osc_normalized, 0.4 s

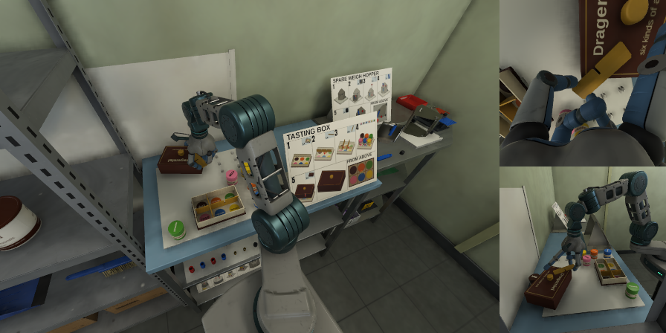R 651 6 75, 9 3 -100, 28 -96 0, 28, tips 0 -25 157, 129 0 133, 0 21 157, 23 0 99. Base. Camera 27 126 671, 62 -33 -71, -47 -88 1

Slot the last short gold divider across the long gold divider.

[-0.045, 0.089, -0.005, 0.001, 0.000, -0.446, 0.84, 0.000, 0.000, 0.000, 0.000, 0.000, 0.000, 0.000, 0.000, 0.000, 0.000, 0.000, 0.000, 0.000, 0.000, 0.000]
